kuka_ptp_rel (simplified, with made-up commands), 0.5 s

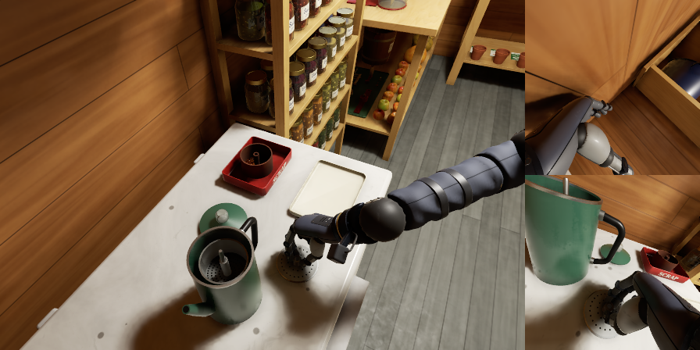R joints 7 35 -48 108 -7 -57 81, 455 -137 21, 13 27 -96, 96 -26 6, 10, tips 15 34 124, 24 60 125, 6 58 125, -10 40 63, -21 39 57. L joints -23 21 28 132 70 -14 47, 455 344 410, 76 -63 12, -59 -76 -26, 96, tips 15 12 123, 21 -106 124, 4 -106 125, -13 -107 122, -28 -104 102. Torso joints 864. Camera 335 173 649, 36 -58 -74, -88 -47 -6

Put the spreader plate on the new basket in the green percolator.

R: PTP_REL {A1 1.57, A2 1.71, A3 -0.15, A4 4.57, A5 2.48, A6 -4.12, A7 -0.49}
R: GRIP(0.0)
R: SET_index({index_x -0.1, index_y -1.0, index_z -0.3})
R: SET_ring({ring_x -0.3, ring_y 0.3, ring_z -3.9})
R: SET_little({little_x -0.3, little_y 0.1, little_z -2.4})
L: PTP_REL {A1 -0.04, A2 0.03, A3 -0.05, A4 -0.03, A5 0.05, A6 0.08, A7 -0.06}
